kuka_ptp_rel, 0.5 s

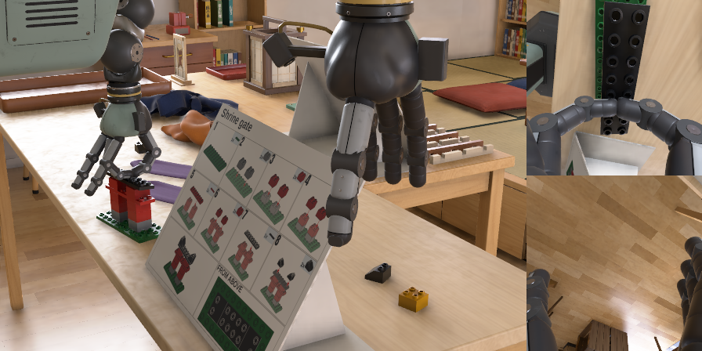R joints 39 137 -54 140 -60 18 75, 201 -504 1114, 1 -1 -100, 82 58 1, 126, tips 0 -75 145, 23 74 147, 0 74 147, -23 74 147. L joints 69 70 -108 136 -66 -31 -20, 273 288 881, 1 -1 -100, 99 17 1, 0, tips 0 10 129, 23 -97 134, 0 -4 129, -23 -96 135. Torso joints 837. Base. Camera -175 -981 1336, 47 82 -32, 87 -50 -1

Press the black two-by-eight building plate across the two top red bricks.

R: PTP_REL {A1 -0.03, A2 0.01, A3 0.16, A4 0.02, A5 -0.06, A6 0.08, A7 0.09}
L: PTP_REL {A1 -0.92, A2 -0.53, A3 -0.23, A4 -1.39, A5 1.07, A6 -0.17, A7 -1.14}
L: SET_thumb({thumb_x 0.0, thumb_y -8.6, thumb_z -6.5})
L: SET_index({index_x 0.0, index_y 8.4, index_z 5.2})
L: SET_middle({middle_x 0.0, middle_y 13.2, middle_z -10.7})
L: SET_ring({ring_x 0.0, ring_y 6.1, ring_z 4.6})
